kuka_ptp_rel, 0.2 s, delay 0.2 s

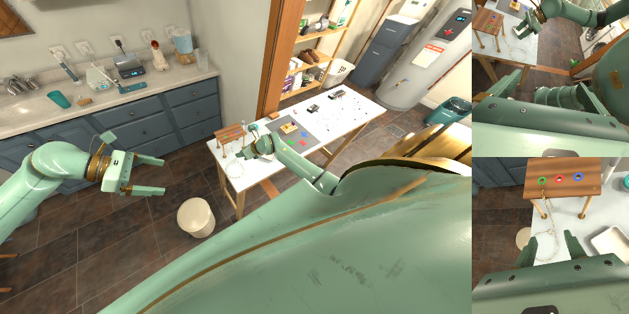R joints -2 27 -8 97 -164 61 -21, 451 -303 123, 59 19 -79, 23 -97 -6, 53. L joints 54 37 -64 97 -93 80 -73, 381 39 330, -29 -76 -58, -95 19 24, 110. Torso joints 532. Camera 81 -37 739, 48 -30 -82, -52 -85 0

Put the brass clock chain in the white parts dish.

R: PTP_REL {A1 6.37, A2 2.45, A3 -11.08, A4 -5.15, A5 -0.21, A6 -4.64, A7 10.96}
R: GRIP(45.0)
L: PTP_REL {A1 -0.06, A2 0.00, A3 -0.02, A4 0.05, A5 -0.04, A6 -0.07, A7 0.04}
